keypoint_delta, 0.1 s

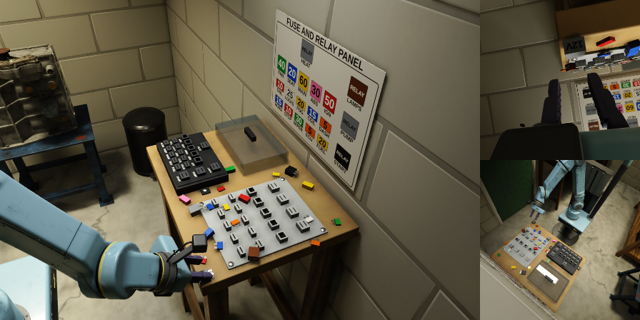R -70 606 399, 67 64 37, -49 1 87, 33. Base. Camera 1509, 0 63 78, 100 0 0

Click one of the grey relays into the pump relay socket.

R498506504497500502502500494 B500500500
